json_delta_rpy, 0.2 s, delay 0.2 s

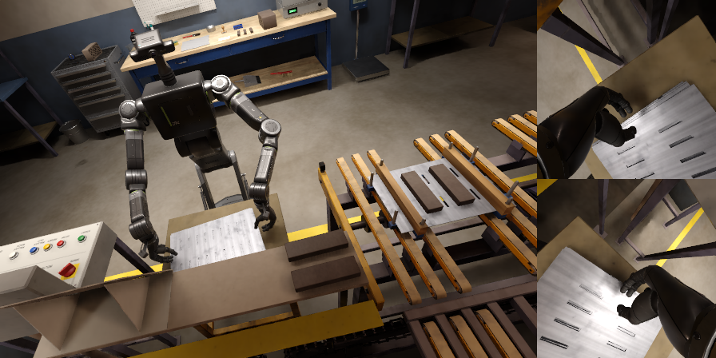R 571 -184 51, -4 59 -81, 5 -81 -59, 22, tips 15 28 124, 23 65 125, 6 65 125, -10 40 66, -21 39 60. L 548 233 54, 3 -64 -77, 5 -76 64, 25, tips 15 -27 124, 24 -67 125, 6 -67 125, -10 -40 66, -21 -39 60. Base. Camera 1277 322 1065, -71 0 -70, 19 97 -18

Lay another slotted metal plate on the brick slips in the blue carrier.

{"left": {"position": {"x": -0.4, "y": -1.0, "z": -8.0}}}
